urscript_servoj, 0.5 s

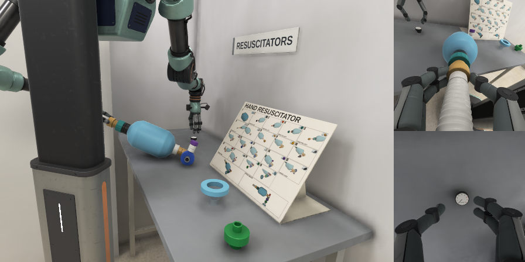R joints 32 -6 50 -5 -82 147, 573 -176 72, 0 0 -100, -80 -60 0, 50, tips 0 -34 145, 12 33 147, -12 33 147. L joints -37 21 112 83 -67 7, 243 119 152, 14 -87 -48, -94 -27 20, 31, tips 0 24 144, 12 -25 146, -12 -24 145. Torso joints 937. Base. Camera -660 -511 396, 94 24 -25, 26 -96 4
servoj([0.5550, -0.1116, 0.8713, -0.0955, -1.4232, 2.5653]) # right
rq_move(153) # right
set_thumb([0.000, -0.034, 0.145]) # right
set_index([0.012, 0.033, 0.147]) # right
set_middle([-0.012, 0.033, 0.147]) # right
servoj([-0.6439, 0.3723, 1.9536, 1.4487, -1.1744, 0.1158]) # left
rq_move(191) # left
set_thumb([0.000, 0.024, 0.144]) # left
set_index([0.012, -0.025, 0.146]) # left
set_middle([-0.012, -0.024, 0.145]) # left
set_torso([0.937])
set_base([0.000, 0.000, 0.0000])

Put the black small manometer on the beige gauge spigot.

servoj([0.5688, -0.1010, 0.7797, -0.0799, -1.3535, 2.5649]) # right
rq_move(152) # right
set_middle([-0.012, 0.034, 0.147]) # right
servoj([-0.6441, 0.3722, 1.9545, 1.4481, -1.1735, 0.1144]) # left
rq_move(221) # left
set_thumb([0.000, -0.014, 0.123]) # left
set_index([0.012, 0.008, 0.131]) # left
set_middle([-0.012, 0.007, 0.132]) # left
